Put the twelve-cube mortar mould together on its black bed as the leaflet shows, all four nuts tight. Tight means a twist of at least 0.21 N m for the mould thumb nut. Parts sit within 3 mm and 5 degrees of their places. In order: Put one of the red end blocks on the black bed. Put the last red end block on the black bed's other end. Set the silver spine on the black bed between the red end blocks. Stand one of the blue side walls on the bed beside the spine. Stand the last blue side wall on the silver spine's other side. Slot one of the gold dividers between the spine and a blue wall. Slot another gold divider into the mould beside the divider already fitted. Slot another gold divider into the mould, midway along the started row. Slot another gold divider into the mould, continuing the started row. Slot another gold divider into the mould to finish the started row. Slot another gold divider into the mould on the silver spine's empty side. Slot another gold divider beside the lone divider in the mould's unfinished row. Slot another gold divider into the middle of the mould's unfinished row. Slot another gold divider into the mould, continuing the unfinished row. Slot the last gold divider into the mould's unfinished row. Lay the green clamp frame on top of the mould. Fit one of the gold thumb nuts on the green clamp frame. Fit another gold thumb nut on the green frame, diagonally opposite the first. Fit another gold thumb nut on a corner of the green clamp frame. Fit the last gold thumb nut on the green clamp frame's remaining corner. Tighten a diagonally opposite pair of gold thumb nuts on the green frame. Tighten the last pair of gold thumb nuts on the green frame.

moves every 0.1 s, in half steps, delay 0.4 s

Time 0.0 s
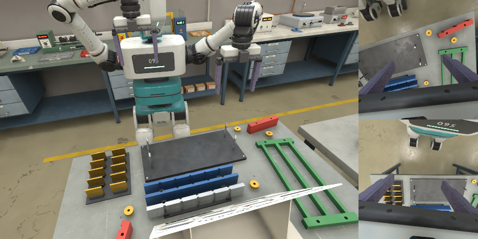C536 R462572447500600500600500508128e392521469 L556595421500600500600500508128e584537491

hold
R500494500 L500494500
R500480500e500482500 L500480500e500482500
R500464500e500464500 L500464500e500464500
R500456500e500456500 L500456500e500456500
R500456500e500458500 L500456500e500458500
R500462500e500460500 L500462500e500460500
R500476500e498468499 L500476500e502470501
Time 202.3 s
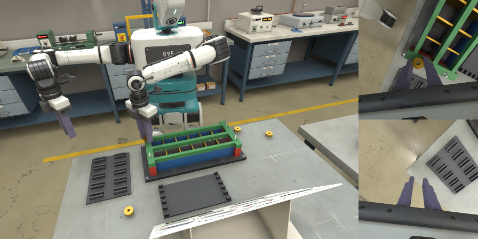C536 R392623400500600499576499435023e357568466 L465638404500600500568500427030e536555423

L500502500500606500500
L499502502501608498500e501514498
L499502502500608500500
L499502502500606500500e501508498
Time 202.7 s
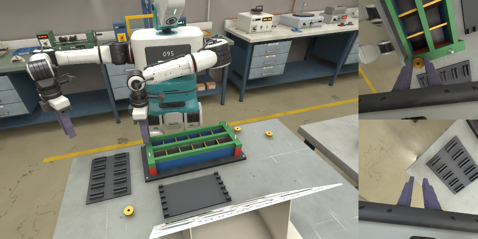C536 R392623400500600499576499435023e357568466 L465638404500600500493500400030e537558422

L499502502501606498500
L500502503500608500500
L500502503500608500500e501508498
L500502503501606498500
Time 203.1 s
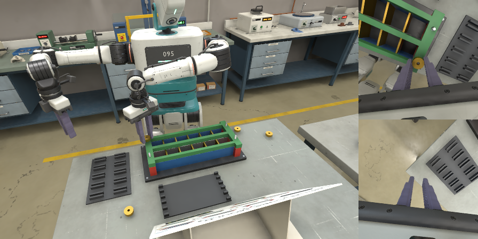C536 R392623400500600499576499435023e357568466 L465638404500600500422500437030e537562421

L500502503501606498500
L500502503500600500500e498504499
L500502503500562500500
hold
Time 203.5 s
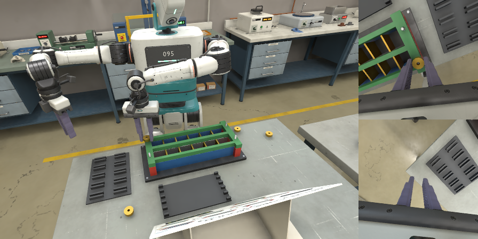C536 R392623400500600499576499435023e357568466 L465638404500600499401500515030e538564421

hold
L500500503501500498500
hold
hold
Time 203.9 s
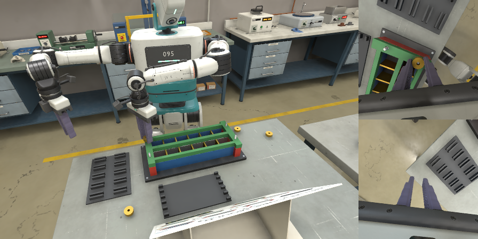C536 R392623400500600499576499435023e357568466 L465638404500600499432500573030e538565421

L500502503500500500520
hold
hold
hold
L501498498
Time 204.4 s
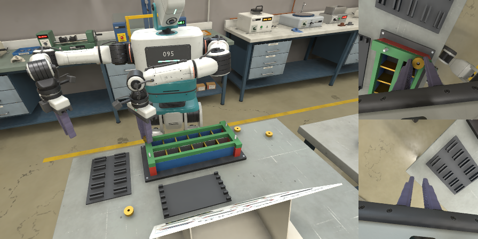C536 R392623400500600499576499435023e357568466 L465638404500600500433500574030e538565421

L501492498
L500486500
L500478500
L500472500
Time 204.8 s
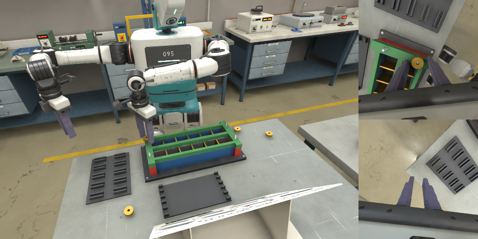C536 R392623400500600499576499435023e357568466 L465638404500600500433500574050e538565421

L500474500
L500482500
hold
hold
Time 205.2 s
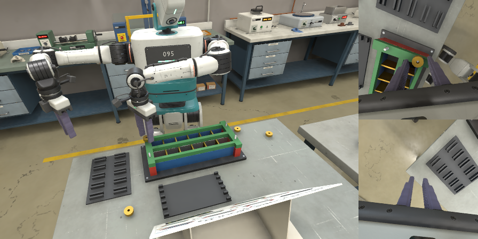C536 R392623400500600499576499435023e357568466 L465635404500600499433500574050e538564421

hold
L500500500
B500500501
B500500509
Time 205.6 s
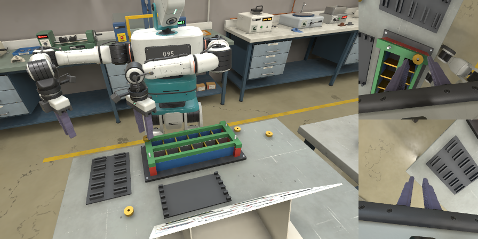C536 R392623400500600499576499435023e357568466 L465631404500600500433500574050e538562421

B500500525
B500500542
R504500498 L503500500500498500500 B500500554
L503500500 B500500561
R501500498 B500500564
B500500562
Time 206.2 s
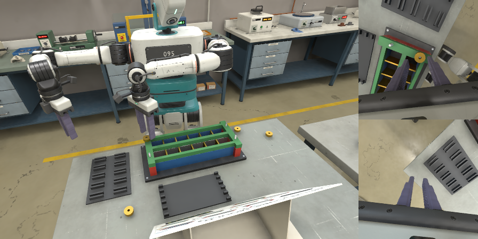C536 R395623396500600499579499438023e358568461 L468631403500600499430500572050e541562423

B500500554
B500500541
B500500524
R496500502 L497500500
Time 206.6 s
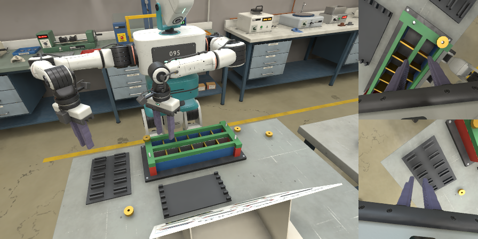C536 R417623381500600499589499453023e369568438 L488631401500600499418501557050e556562434

hold
hold
hold
hold
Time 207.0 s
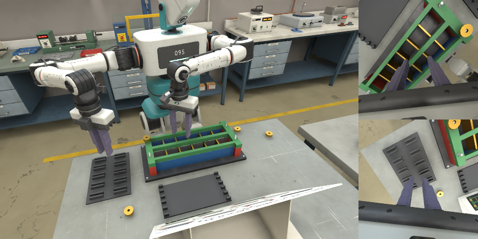C536 R435623372500600499594500465023e379568422 L502631402500600500411500546050e565562443

L515496504500490500500
L534490508500478500500
L560488512500462500500
L583490519500448500500
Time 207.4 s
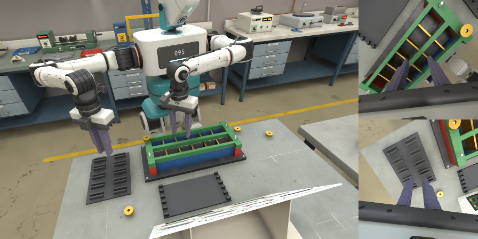C536 R434623373500600499594499465023e378568423 L501631402500600500411500546050e564562443

L598494523500440500500e585484536
L602496523500436500500e587482544
L604498525503434500500
L604500525503434500500
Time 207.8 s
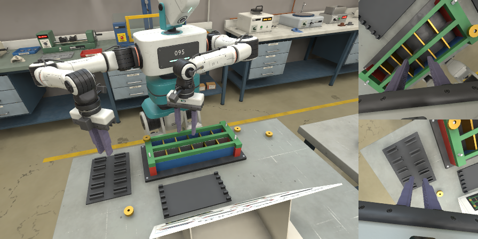C536 R434623373500600499594499465023e378568423 L509630404500600499405501530050e572561445

L604502525501434498500
L604500525501434498500e568496560
L602500523500434500500e561494562
L602504523500436500500e555500563
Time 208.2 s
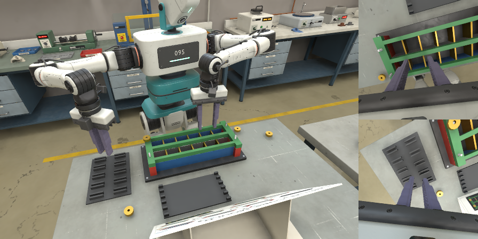C536 R434623373500600499594499465023e378568423 L531629409500600499402500482050e591558454

L602514523503436500500e551506565
L602524523503436500500
L598538523501438498500
L592552523501442498500
